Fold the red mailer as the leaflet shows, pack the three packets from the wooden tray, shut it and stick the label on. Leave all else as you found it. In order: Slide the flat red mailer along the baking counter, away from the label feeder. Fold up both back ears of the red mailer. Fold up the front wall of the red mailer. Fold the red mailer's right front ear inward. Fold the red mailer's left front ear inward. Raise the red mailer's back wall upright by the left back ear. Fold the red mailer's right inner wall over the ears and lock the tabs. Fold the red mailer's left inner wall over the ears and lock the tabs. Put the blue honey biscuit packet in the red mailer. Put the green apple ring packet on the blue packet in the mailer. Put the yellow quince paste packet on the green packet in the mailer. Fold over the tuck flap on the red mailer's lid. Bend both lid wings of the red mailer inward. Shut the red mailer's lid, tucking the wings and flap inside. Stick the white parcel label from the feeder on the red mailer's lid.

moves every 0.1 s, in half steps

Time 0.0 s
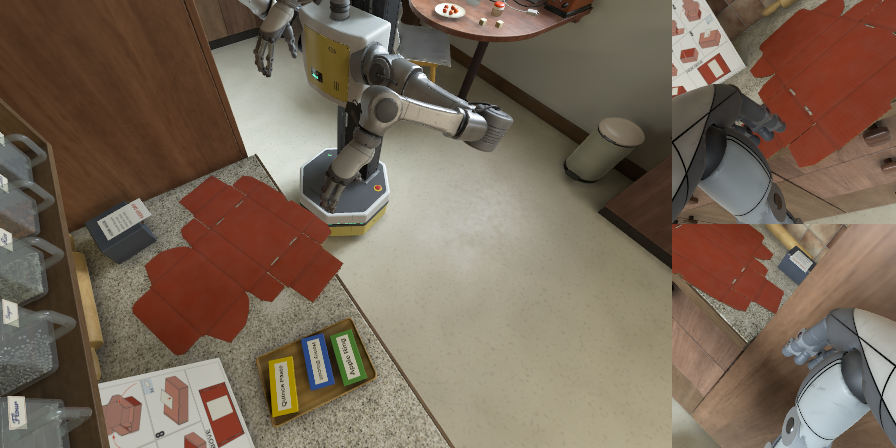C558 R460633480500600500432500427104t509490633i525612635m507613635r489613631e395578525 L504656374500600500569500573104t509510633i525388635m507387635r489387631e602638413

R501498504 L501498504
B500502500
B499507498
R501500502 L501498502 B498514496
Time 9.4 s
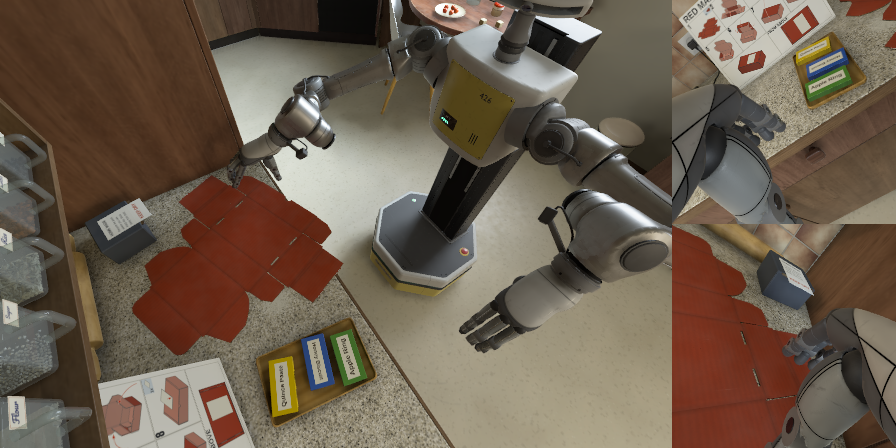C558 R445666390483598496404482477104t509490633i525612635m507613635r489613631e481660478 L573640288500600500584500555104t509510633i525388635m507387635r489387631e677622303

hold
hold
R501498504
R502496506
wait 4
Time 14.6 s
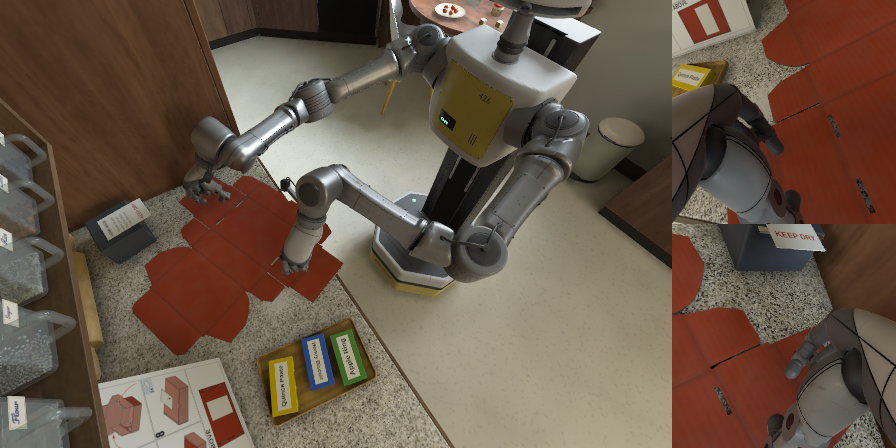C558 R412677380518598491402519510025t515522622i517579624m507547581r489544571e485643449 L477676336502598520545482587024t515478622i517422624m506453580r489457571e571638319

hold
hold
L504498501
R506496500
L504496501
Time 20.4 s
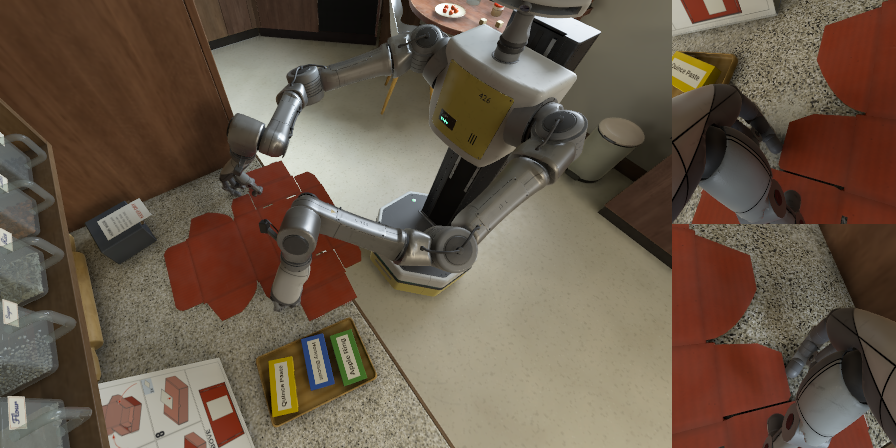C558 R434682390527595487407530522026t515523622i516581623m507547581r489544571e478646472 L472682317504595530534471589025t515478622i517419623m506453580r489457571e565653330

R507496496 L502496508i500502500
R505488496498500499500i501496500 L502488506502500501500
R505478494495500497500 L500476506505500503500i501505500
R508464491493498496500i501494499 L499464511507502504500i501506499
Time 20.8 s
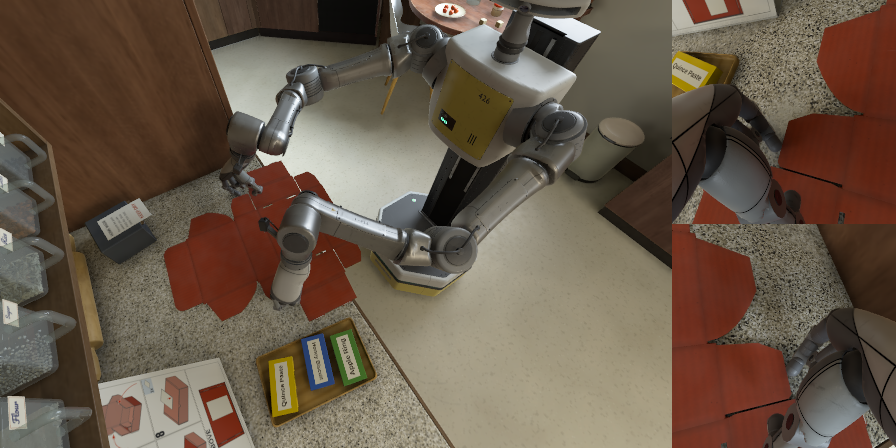C558 R434680389528595485407531523027t515523622i516583624m507547581r489544571e478645472 L472680318504595531534470589027t515478622i516417624m506453580r489457571e565652329

R511456488493498496500i501493499 L496456516507502504500i501507499
R515456481i501491498 L492456523i501509498
R516464476498498499500i502490498 L490464524i502510498
R510474484i502490498 L494476516i502510498
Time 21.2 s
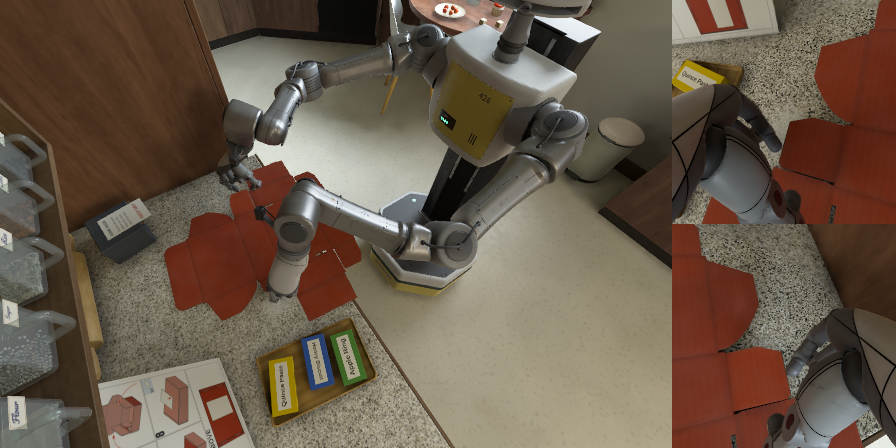C558 R436672386529594482408532521025t515523622i517579623m507547581r489544571e478642470 L470672321502594534535468588024t515478622i517421623m506453580r489457571e562648330

R501486502i501493499 L502488499i501507499
R492504521e497498518 L513506481
R486524536i500499500 L523524466i500501500
R486546531505500503500i500501500 L520546471496500499500
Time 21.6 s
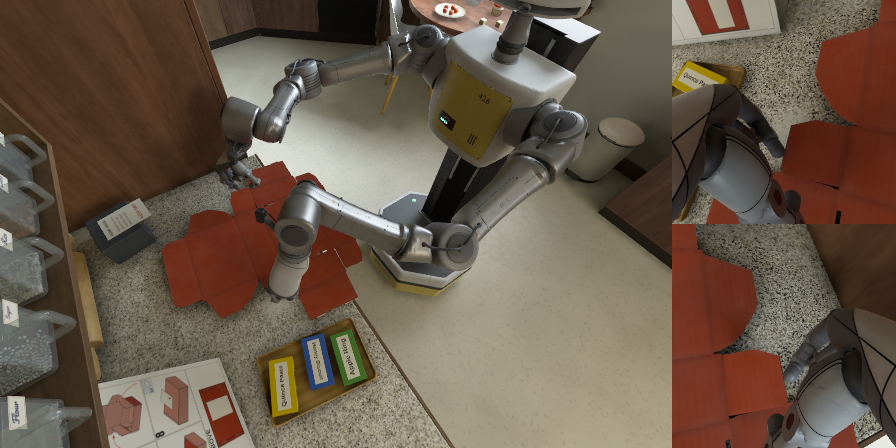C558 R434673389530594482408533521022t515523622i518573623m507547581r489544571e477642473 L472673318502594534535467588022t515478622i518426623m506453580r489457571e564649329

R493558517508500506500i499504500 L512558484493500496500i499496501
R499542504507500504500i499505501 L505544496493500496500i499495501
hold
hold
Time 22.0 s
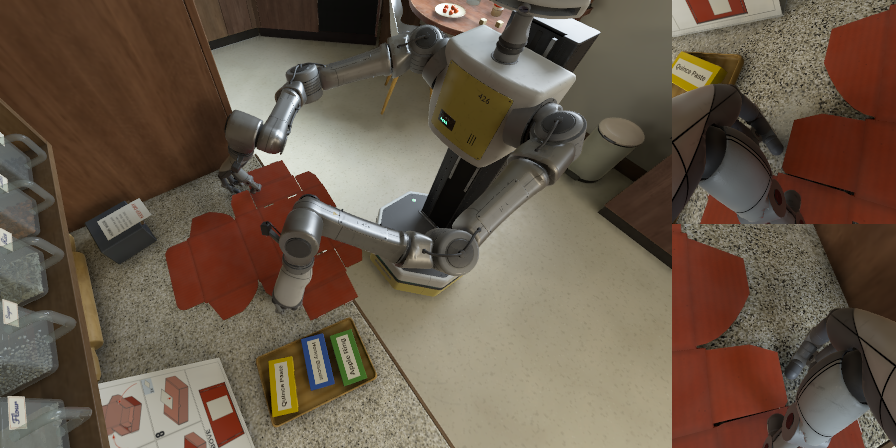C558 R433682391528595487407530522024t515523622i517578623m507547581r489544571e478645474 L473682315504595530534470589024t515478622i517422624m506453580r489457571e566653329

R505496503
hold
hold
R502500499
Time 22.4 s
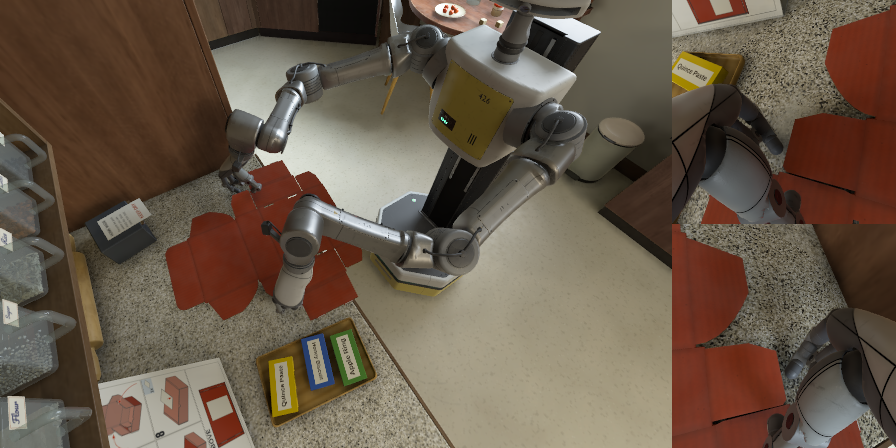C558 R433681392527595487407530522024t515523622i517579624m507547581r489544571e478645474 L473681315504595530534470589024t515478622i517421624m506453580r489457571e566653328

R502500499
hold
hold
R510500491500502500500 L492502509500502500500
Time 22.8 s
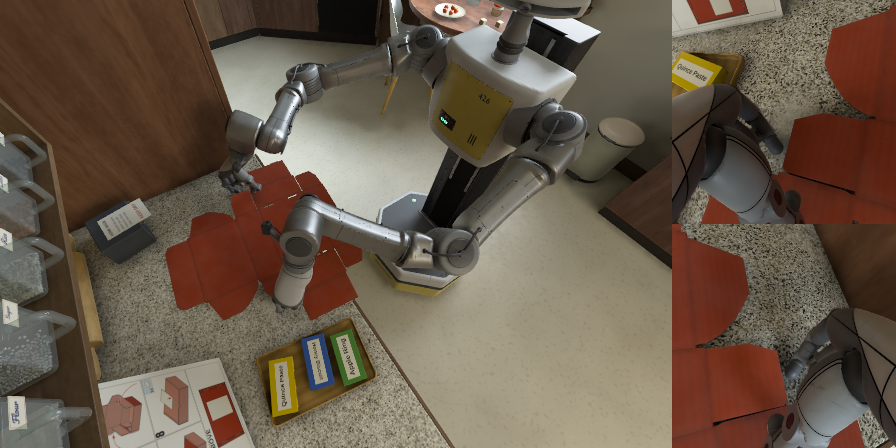C558 R433682392527595487407530522024t515523622i517579624m507547581r489544571e478645474 L473681315504595530534470589024t515478622i517421624m506453580r489457571e566653328

R515500481498502501500 L484504515501506502500
R517496480492496500500 L487498519504512507500e497496503
R517488487484486503500 L497488518508516512500e511502488
R518474490483478505500 L503472518507522517500
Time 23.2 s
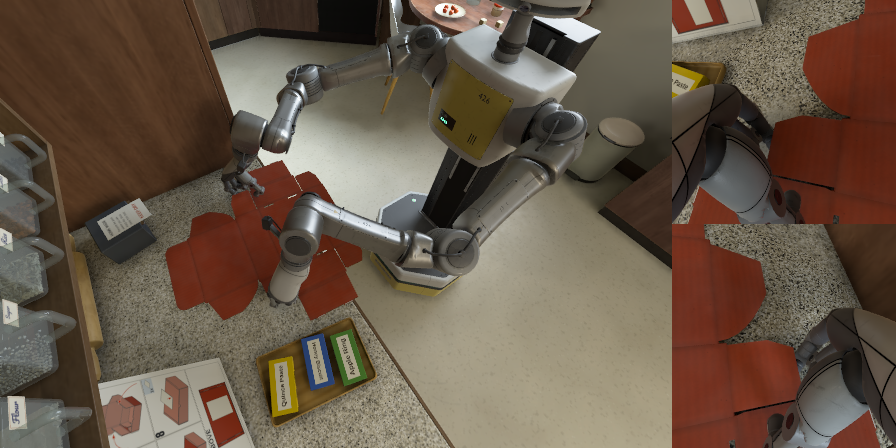C558 R436681388527594481406530515024t515523622i517579624m507547581r489544571e478647474 L470681319502594533544470584024t515478622i517421624m506453580r489457571e566653328

R515460489483470507500 L501460518505530517500
R518458482486464510500 L497458524499538517500
R520466475490458516500 L492466530495542518500
R522476470491452517500 L490478535493548519500
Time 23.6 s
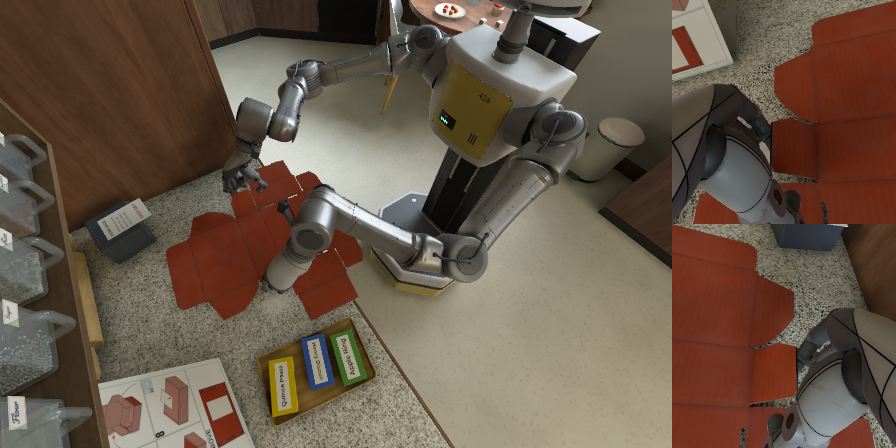C558 R439673383524595481403522486025t515523622i517580624m507547581r489544571e477646479 L469673324499595531569478569025t515478622i517421624m506453580r489457571e570654325

R521486466493448517500 L488486537493552517500
R521496465492446515500 L488494537494554514500
R521502465493448511500 L486502536495552512500
R519512467492450509500e501506496 L485512534497550511500
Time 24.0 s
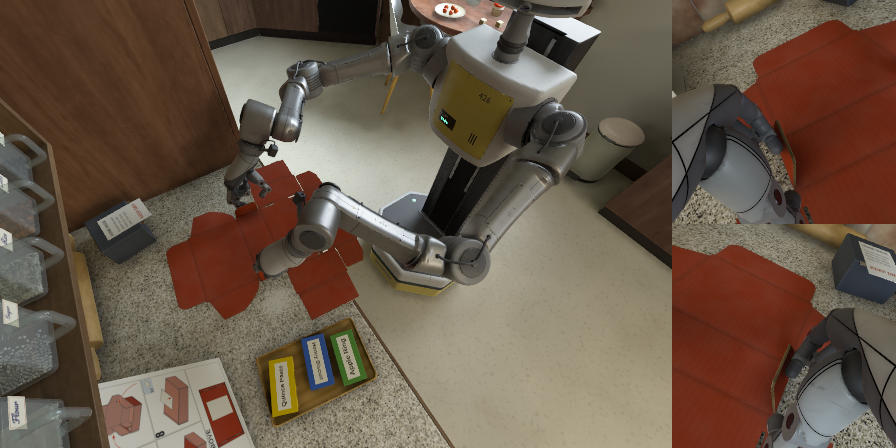C558 R443673376522596485414511450025t515523622i517579624m507547581r489544571e478647480 L465673332501597526592489538024t515478622i517421624m506453580r489457571e571655324

R517520468492452507500 L485520532501548510500
R513526473495458504500i500499499 L485526527500542508500i500501499
R511528476497466503500 L489528524499534504500
R509528483499478502500 L493528519499522502500
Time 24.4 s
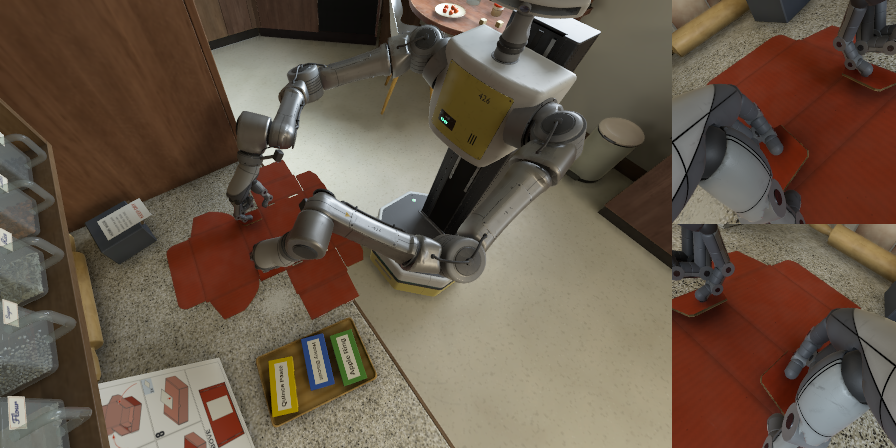C558 R445679371522597488431507428024t515523622i517578623m507547581r489544571e478649479 L462679337504597525599493511024t515478622i517422623m506453580r489457571e570656326

R509526489499490502500 L496524514501510502500
R506516494i500501501 L500514506i500499501
hold
R502498501500500500500
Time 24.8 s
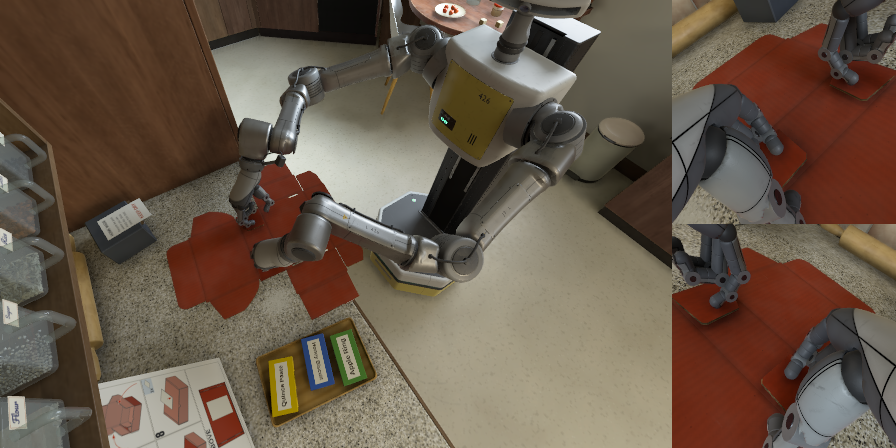C558 R446682370522597488433506426024t515523622i517578623m507547581r489544571e479651478 L462681338504597525599493509024t515478622i517422623m506453580r489457571e569658327

R502498501
R501494502 L504496499498502501500i500499500
R500476513497500503500i500501501 L513472494495506506500
R504454526494502506500 L522448491493514511500
R531440541489506512500 L532442509485534513500
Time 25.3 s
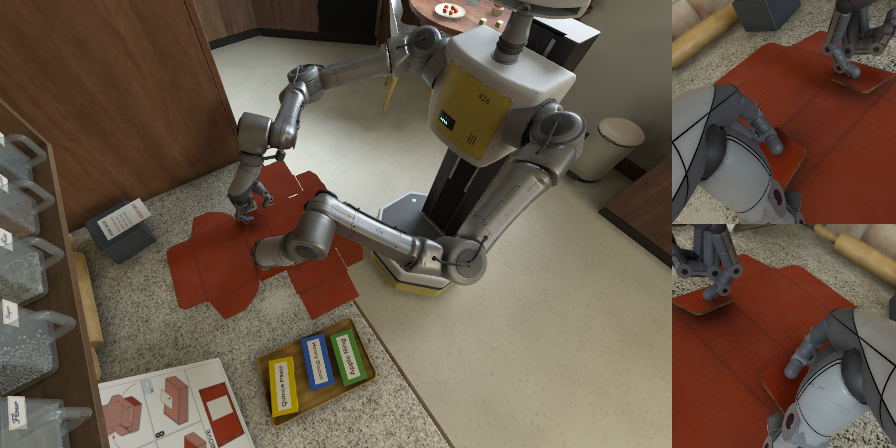C558 R445679371521597487433504426024t515523622i517579624m507547581r489544571e478650481 L463678337502597523600496506024t515478622i517421623m506453580r489457571e571657324

R561440550485510519500 L536456535478554511500
R592462547482512524500 L534490550477562507500
R610486540480512525500i500500499 L528526550480556504500e500500500
R620502531480512525500 L516554531488534502500
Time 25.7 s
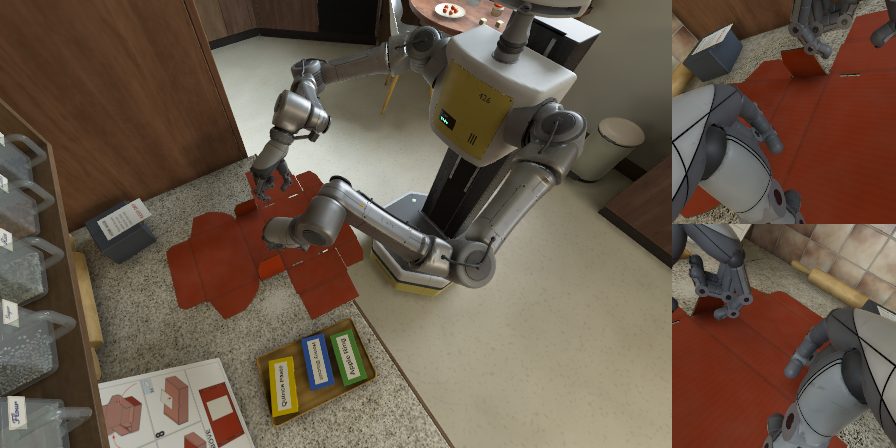C558 R461669381502596473428483433024t515523622i517579624m507547581r489544571e480655496 L470674345501600506594501466024t515478622i517421623m506453580r489457571e574655322

R624504529483512526500 L505562511496514499500
R626504529483512526500 L502556501
R621508528481512527500e531574491 L504542501
R608534524474512533500e547594496 L504524501
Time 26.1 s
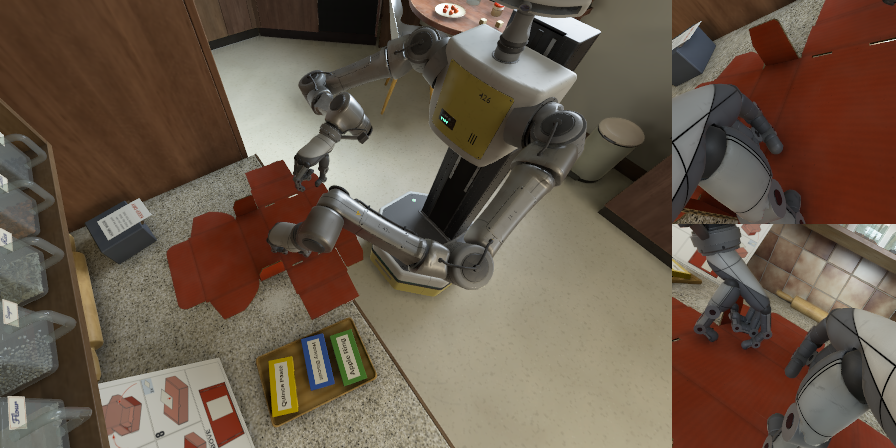C558 R485670387481590460428460443025t515523622i517579623m507547581r489544571e486670498 L470684346501600504592501460024t515478621i517421622m506453580r489457571e575660323

R589564517469512536500e567614507 Li500500501
R558582505471510534500e576610523 L502520501t500498501i500502501r500500499
R532582495475506528500e569584527 Lt500493500i500507500m500500497r500500497
R514560483486502517500 Lt501488499i502511498
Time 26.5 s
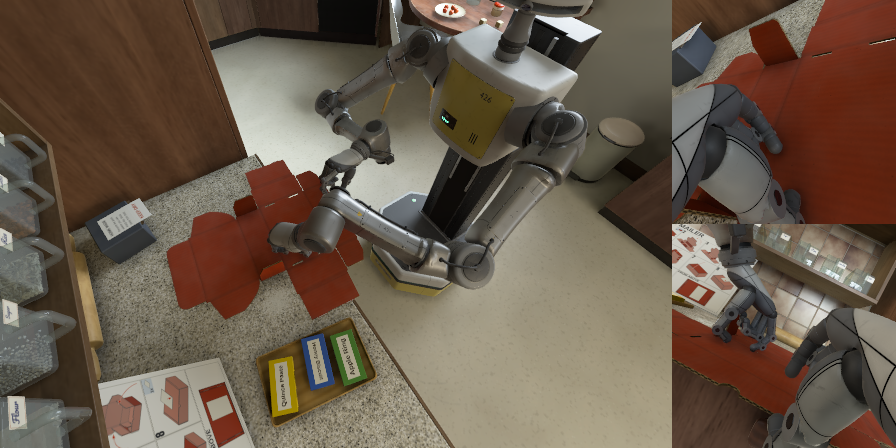C558 R497683388457572446437433460025t515523622i517579623m507547581r489544571e499690502 L470684346501600504592501460024t515477621i517421622m506453579r489457570e575660323

R502532472 Lt501488499i502512498m501500496r500500497
R480506468503498497500 Lt500494500i501506500m501500497r500500497
R462492472508498491500 Lt499500502i499499502m500500497r500500497
R465474481512498484500e462458478 Lt499503502i499495502m500500497r500500497
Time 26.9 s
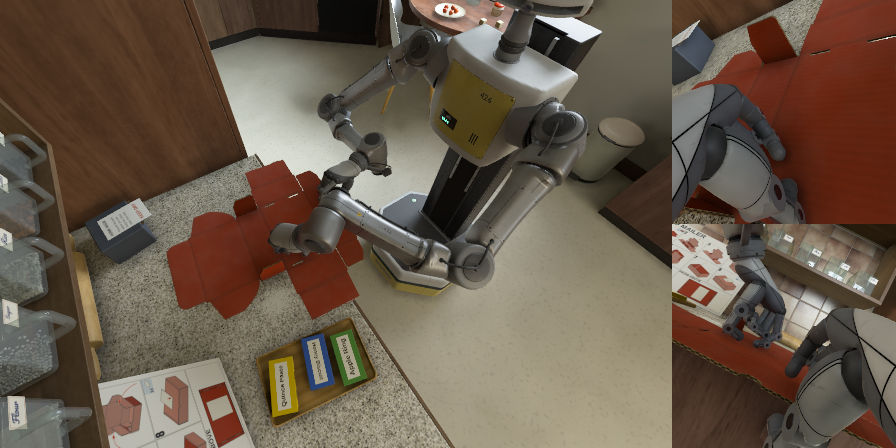C558 R494686383458573446438433459025t515523622i517579623m507547581r489544571e500691499 L471685346501600504592500460010t517469619i519432620m507453575r489457566e575660323

R480460489517496480500 Lt499504502i499494503m500500497r500499497
R487450491520494477500 Lt499505502i499493503m500500497
R484446490522494477500 Lt499506503i499492504m500499499r500499500
R474446485524494474500 Lm500500502r500500502
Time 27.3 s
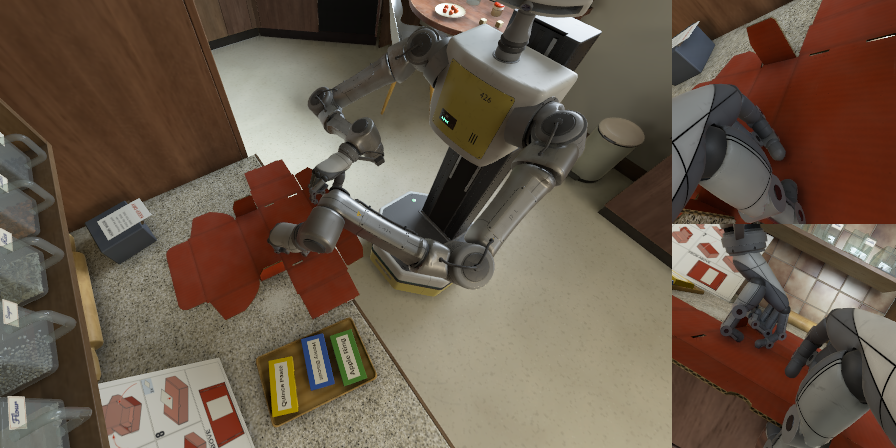C558 R490678381472585455430450449029t514519623i517579623m507547581r489544571e491680493 L470684346501600504592500460012t517470619i519431620m507453571r489456563e575660323

R464450477525494474500t501505499 Li498492503m500500503r500500503
R454458472524494474500t501507499e458420465 Lt498507503m500500503r500500503
R447468470520496477500t502509499e468430470 Lm500500503r500500503
R445482471514498483500t502510499e480452477 Lm500500503
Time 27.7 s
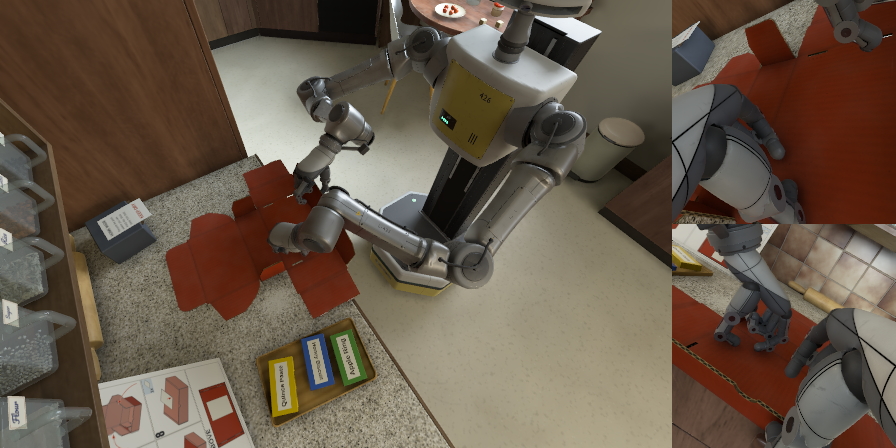C558 R482671376490595469425472439030t514517623i517579623m507547581r489544571e483665486 L470685346501600504592500460012t517469619i518429620m507453575r489456567e575660323

R445494471507498489500t502510499e490470480 Lr500501502
R451506475t502511498 Li499493503m500500502
R458514479502500499500
R470518484t502509498 L504516501
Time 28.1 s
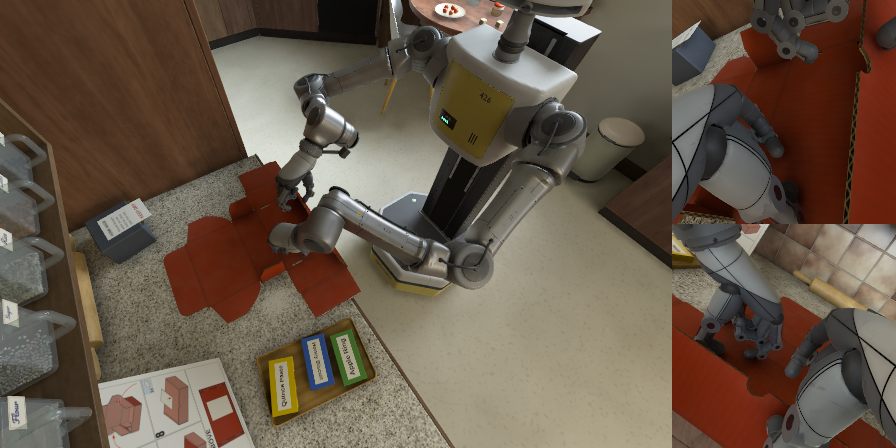C558 R473671371495596473425479437025t515522622i517579623m507547581r489544571e482661483 L470685346501600504592501460014t516470620i518427620m507453578r489457569e575660323

R480512489 Li499495503
R496488501501500498500 Lr500500501
R509466516506500494500t501505500
R518458547513498488500
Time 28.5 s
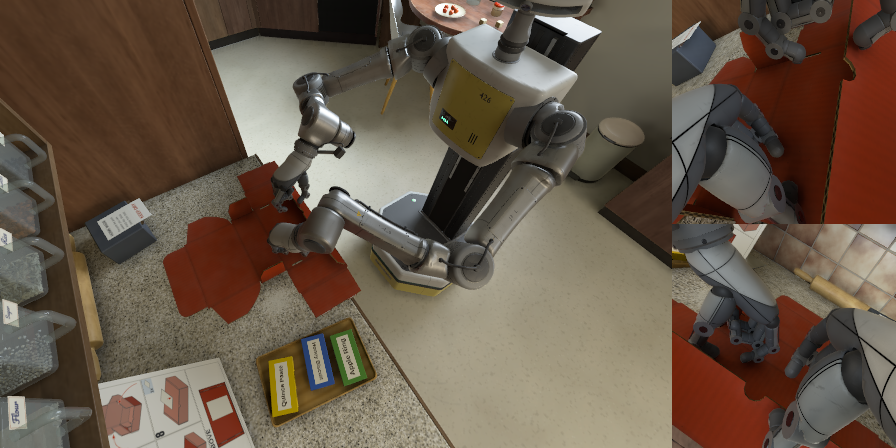C558 R471669372497597475425482437020t516527621i517579623m507547581r489544571e481659482 L470685346501600504592501460015t516471620i518426620m507453578r489457570e575660323

R522464579516498483500t500501500
R520482601514500483500t500499500
R517504606509504489500t499495501 Lm500500501
R506528603506506494500t499495501
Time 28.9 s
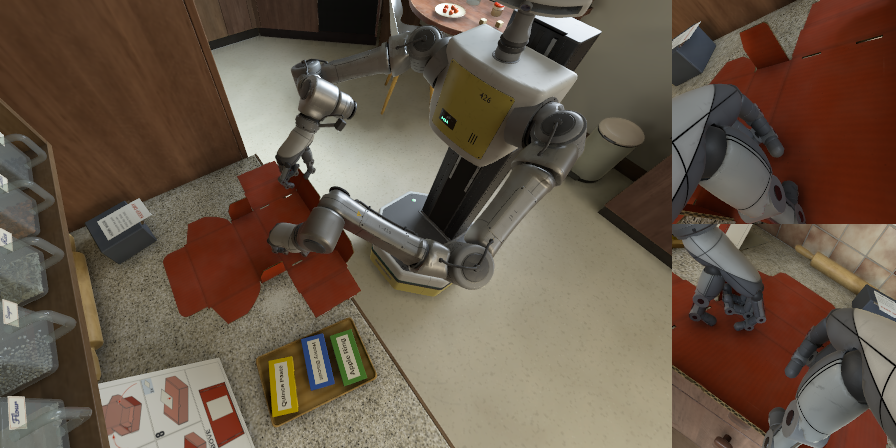C558 R476665390507598483424494436021t516527622i517579623m507547581r489544571e479654496 L470685346501600504592501460015t516471620i518427620m507453578r489457570e575660323

R497546593503506497500e519514599
R488550571t500498500
R484544544502502499500
R487526521
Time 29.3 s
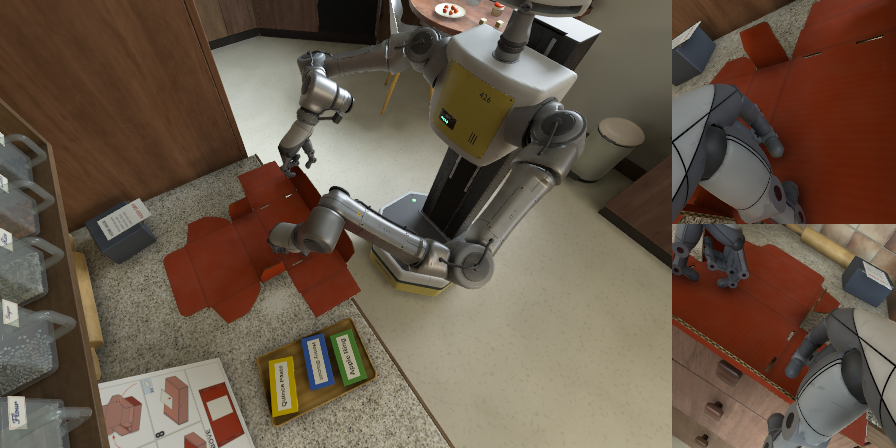C558 R474674405508598484422496438024t515523622i517579623m507547581r489544571e483657512 L470685346501600504592501460015t516471620i518427620m507453579r489457570e575660323

hold
hold
hold
R474500489
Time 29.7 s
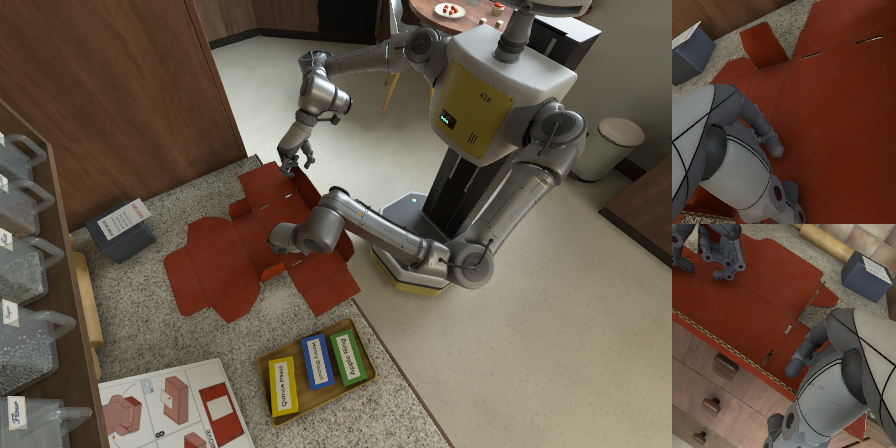C558 R473675406508598484422496438025t515523622i517579623m507547581r489544571e484658514 L470685346501600504592501460015t516471620i518427620m507453579r489457570e575660323

R444498479
R429498473501500498500
R433496470500498500500
R449498455499490502500
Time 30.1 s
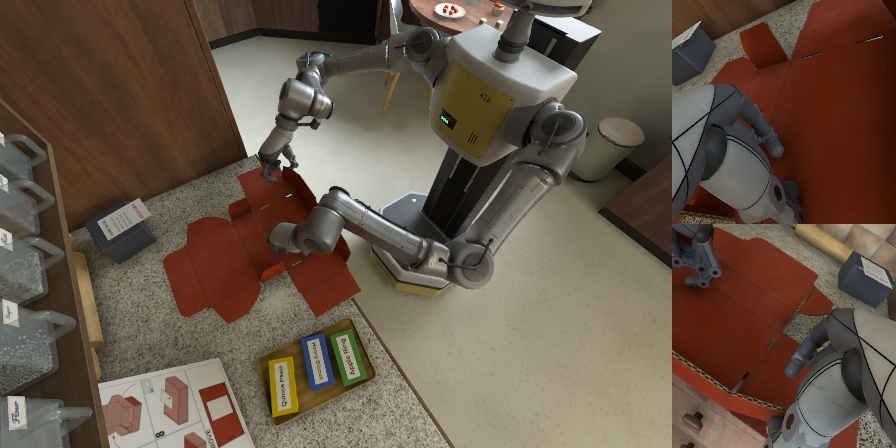C558 R459675400509598485423497437026t515521622i517579623m507547581r489544571e482656509 L470685346501600504592501460015t516471620i518426620m507453579r489457570e575660323

R466496437497476505500
R488496420496460507500
R504494411495448510500
R523494410494446508500t500502500
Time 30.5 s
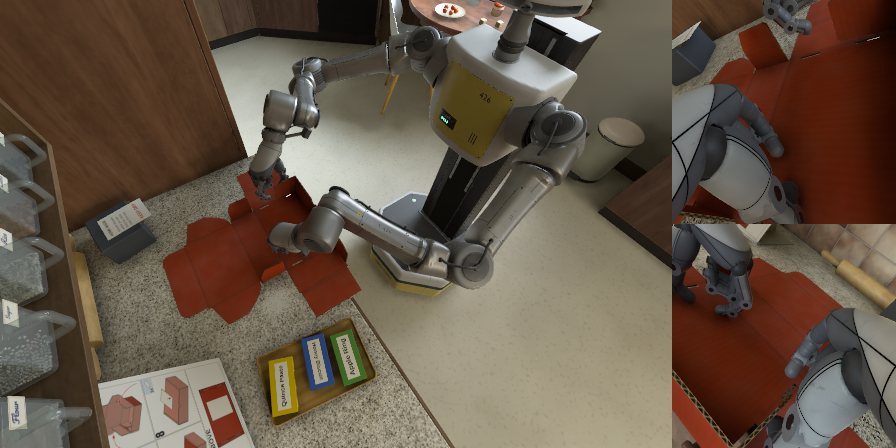C558 R457674384509599486446493416026t515521622i517579623m507547581r489544571e480654497 L470685346501600504592501460015t516471620i518426620m507453579r489457570e575660323

R538494418494454508500
R553496446495476506500
R560496476498496501500
R561496494499508498500t500502500
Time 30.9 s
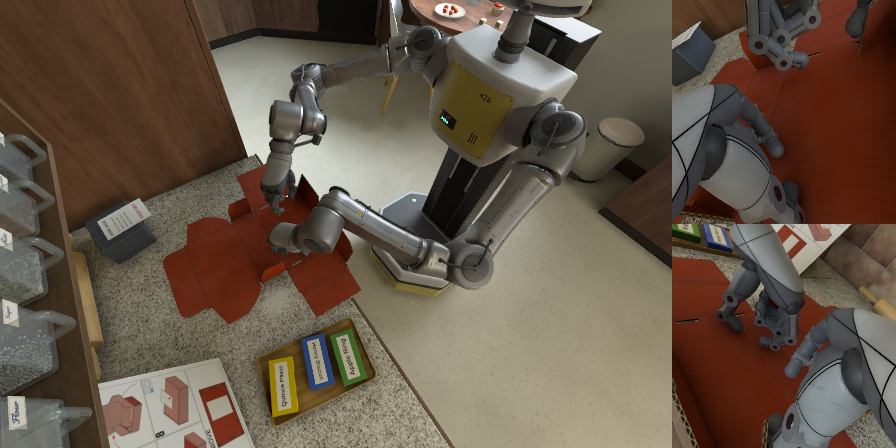C558 R466673374509599485459490409025t515522622i517579623m507547581r489544571e479655489 L470685346501600504592501460015t516471620i518426620m507453579r489457570e575660323

R560500497499512498500
R545510503501522498500
R529516512503530495500
R522494516498528499500
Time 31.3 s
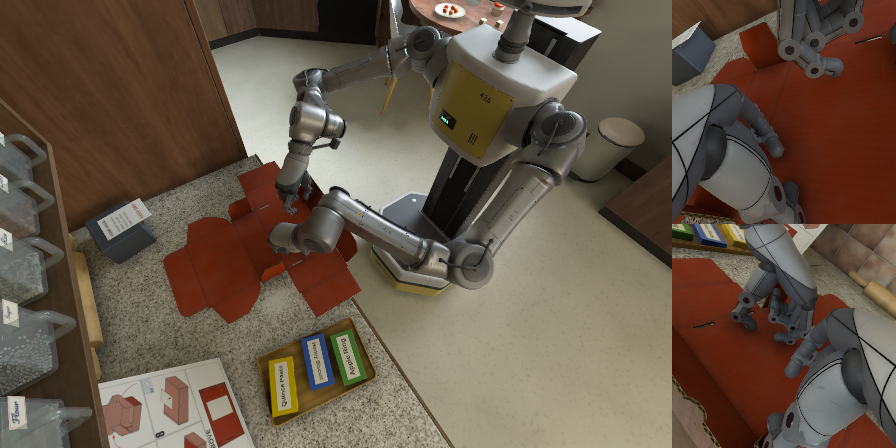C558 R476675376508598484444492418023t515524622i517579623m507547581r489544571e481659488 L470685346501600504592501460015t516471620i518427620m507453579r489457570e575660323

R521466515493520504500t500499500
R521452515492514507500
R524454518490514507500
R541480532485520513500t500499500e508520519
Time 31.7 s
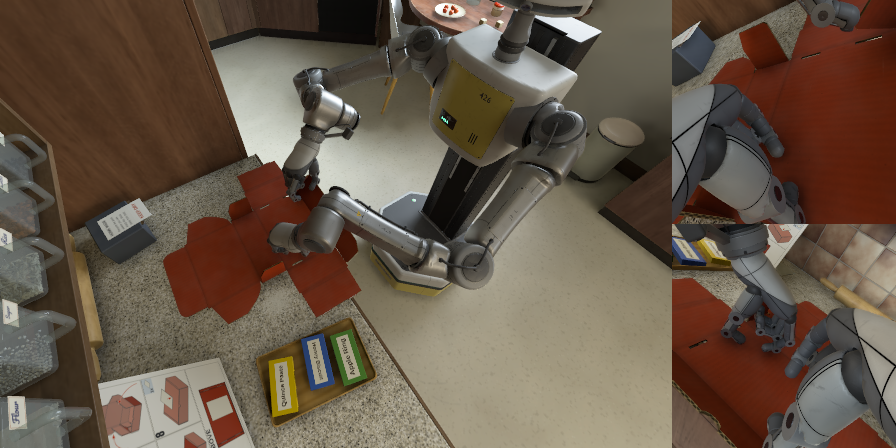C558 R480666379501597476435482426024t515523622i517579623m507547581r489544571e481659489 L470685346501600504592501460015t516471620i518427620m507453579r489457570e575660323

R556512541481526518500t500499500e519552530
R547546525477520520500
R525564499480510517500
R494538479497500503500
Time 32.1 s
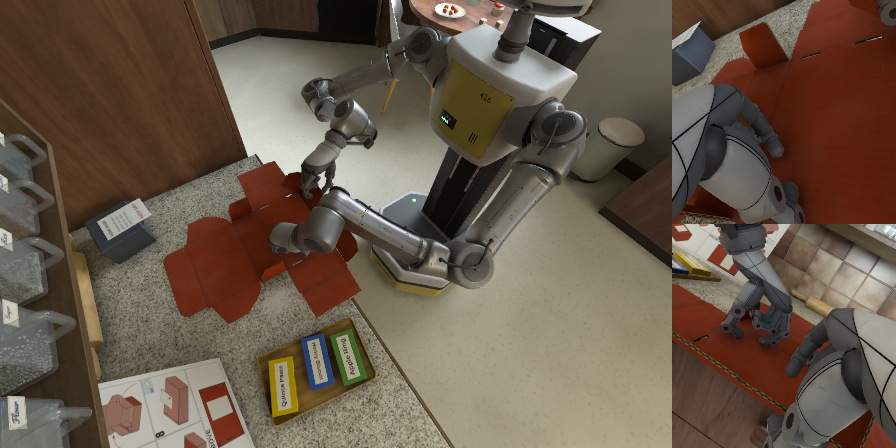C558 R487675382486592463430464438025t515523622i517579623m507547581r489544571e487672494 L470685346501600504592501460015t516471620i518427621m507453579r489457570e575660323

R468494470512496490500
R450468467516496485500
R449468469516496485500
R466472479511496488500
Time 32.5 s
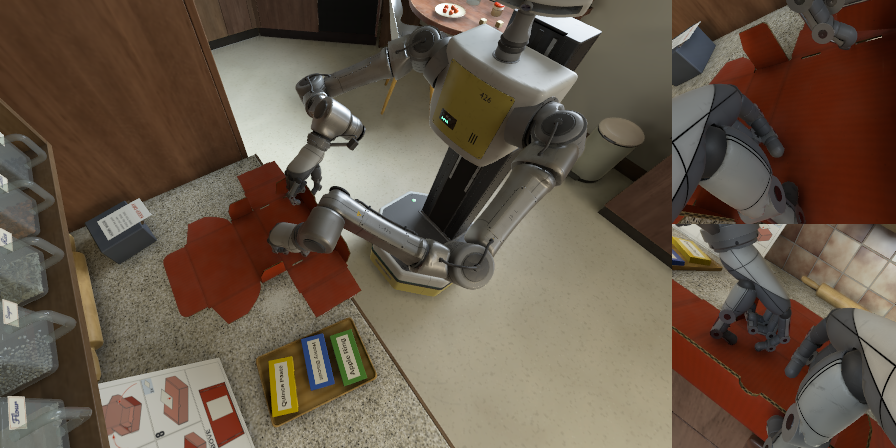C558 R478670376497596473429479433026t515521622i517579623m507547581r489544571e483664488 L470685346501600504592501460015t516471620i518427621m507453579r489457570e575660323

R489474491508496491500 L504512499
R496472501512492490500 L502488499499498498500
R488470502517484488500t501502500 L502456499499494498500
R456470492520476492500 L501412502500490500500
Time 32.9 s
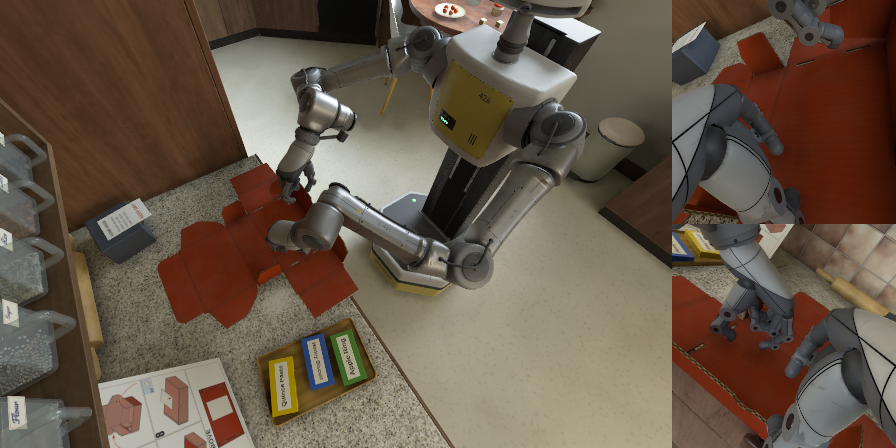C558 R476665376506598483434491425025t515522622i517579623m507547581r489544571e480656485 L470679346502600504593500463022t515476622i517422623m507453579r489457570e574658322

R426478483522470497500 L508388506501484502500t500502500i500499500m500500501r500500501
R410496477519472501500 L529404514505468503500
R411520477516476504500 L553442524511448503500
R438558483510486505500 L567476528514438504500
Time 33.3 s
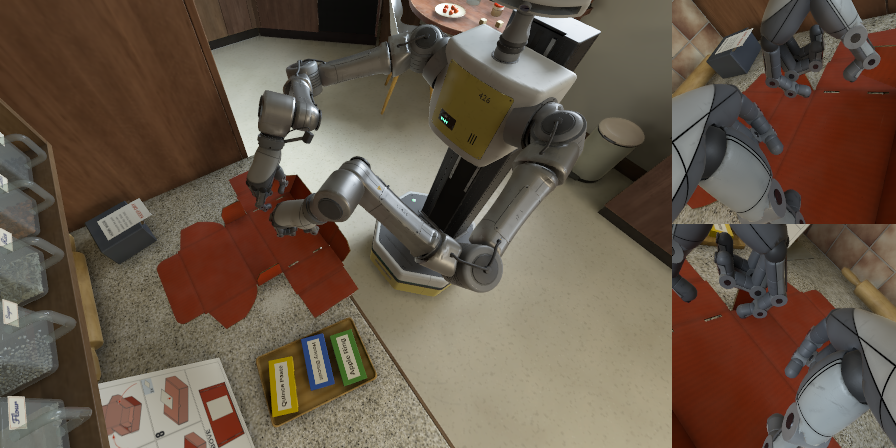C558 R458666372508600498450502414025t515523622i517579623m507547581r489544571e477645479 L477663349498600509599503490024t515478622i517421623m507453580r489457571e576654319

R470584490504494505500e507530496 L575496527514436504500
R491586498e510544505 L593510516513442502500
R499566502e509540503 L606518497511452501500
R502556501e509534502 L607534468506468498500
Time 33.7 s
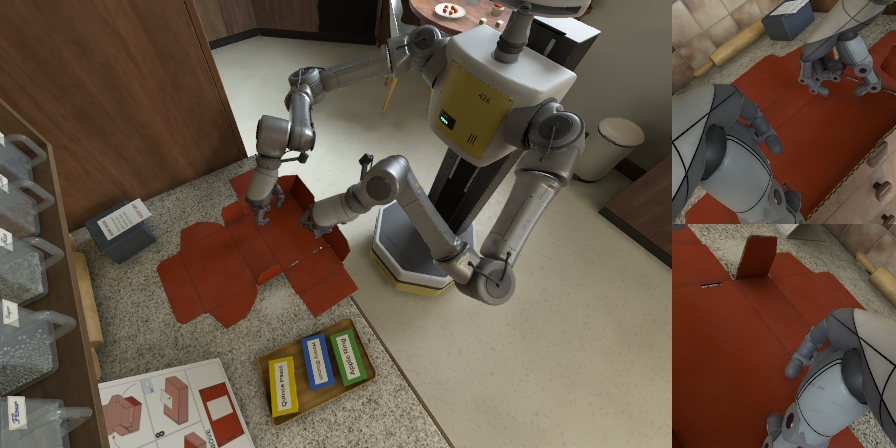C558 R455681371506600498451502413024t515523622i517579623m507547581r489544571e479652479 L495665351490598515596506528024t515478622i517421623m507453580r489457571e587665315

R504548501 L595546448503484497500
R502528499 L565552447501494496500
R502520501502498499500 L535548458
Rt500502500i500499501m500500499 L511532476
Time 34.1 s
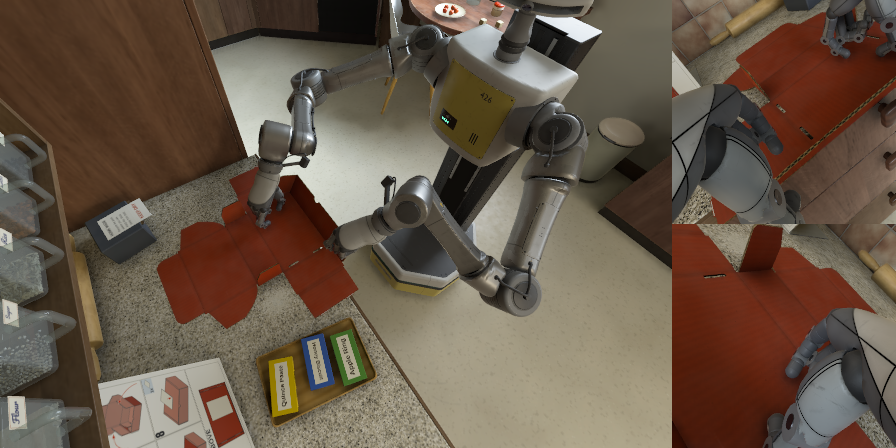C558 R455684371505600498451501413024t515522621i517579622m507547581r489544571e480654480 L507674341491598515595504532024t515478622i517421623m507453580r489457571e604673311

Rt500506500i500495500m500500497r500500497
Rt501510499i501492499m500500496 L500502500
Rt500510499i501491499r500500497
Rt500506500i501495500m500500497r500500497
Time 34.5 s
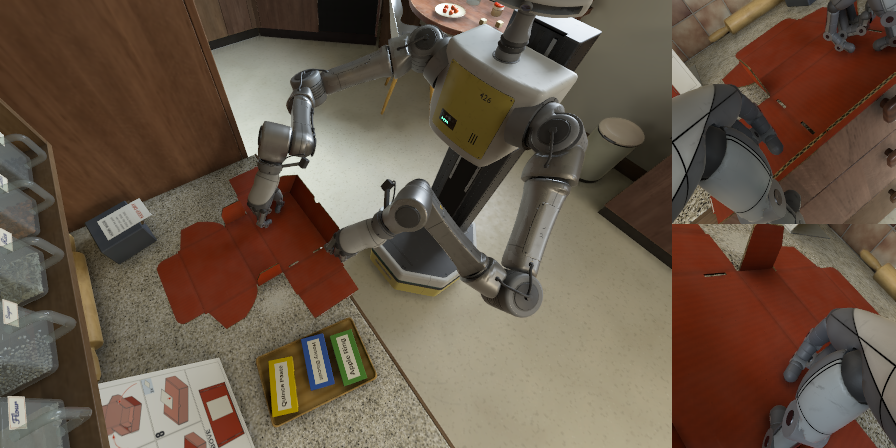C558 R455685371506600498451501413014t516529620i518571620m507547577r489544568e480654479 L507675341491598515595504532024t515478622i517421623m507453580r489457571e605674311

Rt499500501i499500502m500500497r500500497
Rt499498502i499503503m500500497r500501497
Rt499497502i499504503m500500497r500501497 L498498501
Rt499496502i499505503m500500497r500501498
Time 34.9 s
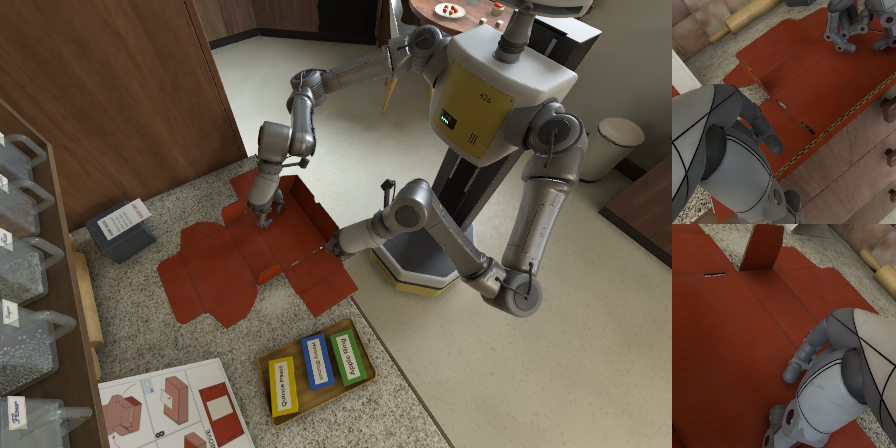C558 R455685371506600498451501413014t516529620i518571620m507547572r489545564e480654479 L507675341491599515595504532024t515478622i517421623m507453580r489457571e605673311

Ri499506503m500500499r500500501
Rt499495502m500500502r500500502 L501500502
Ri499507503m500500504r500499503
R503518503t499494502m500500504r500499503 L488498495500498500500
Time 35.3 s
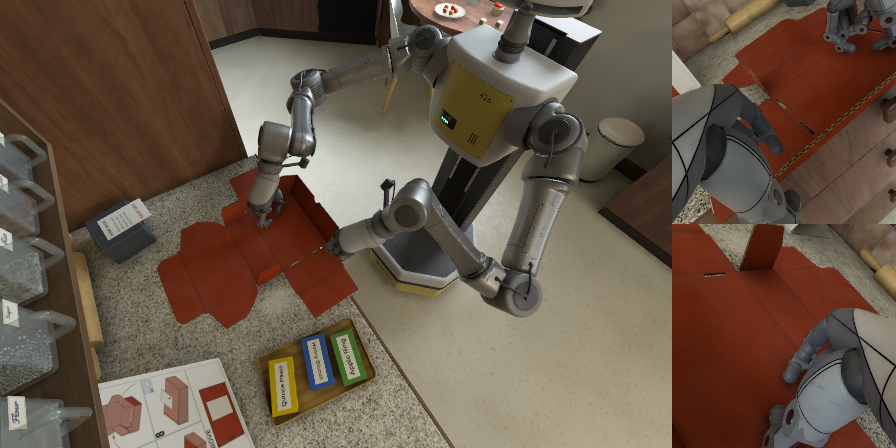C558 R455685371506600498451501413014t516529620i518571620m507547575r489544566e480654479 L507675341491599515595503532024t515478622i517421623m507453580r489457571e605673311

R503520503m500500503 L466498483500490500500
R503522503m500500502r500500502 L446498474502486499500
L439498470501484498500
Rm500500501r500500502 L437498479500492500500
